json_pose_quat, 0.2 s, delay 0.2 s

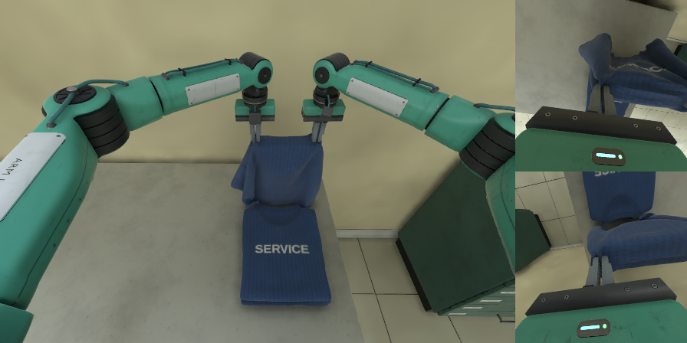R 720 -188 1167, 0 -1 -100, 0 100 -1, 5. L 718 4 1169, 0 -1 -100, 0 -100 1, 4. Base. Head 0 46. Camera 140 -1 1614, 69 0 -72, 0 -100 0
{"right": {"position": [0.720, -0.188, 1.167], "rotation": [0.000, -0.001, 1.000, -0.004], "gripper": 0.005}, "left": {"position": [0.718, 0.004, 1.169], "rotation": [0.003, 1.000, -0.002, 0.000], "gripper": 0.004}, "base": [0.000, 0.000, 0.000], "head": [-0.002, 0.799]}

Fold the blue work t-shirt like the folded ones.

{"right": {"position": [0.671, -0.188, 1.157], "rotation": [-0.003, -0.002, 1.000, -0.004], "gripper": 0.003}, "left": {"position": [0.669, 0.004, 1.159], "rotation": [0.003, 1.000, -0.001, -0.002], "gripper": 0.002}}
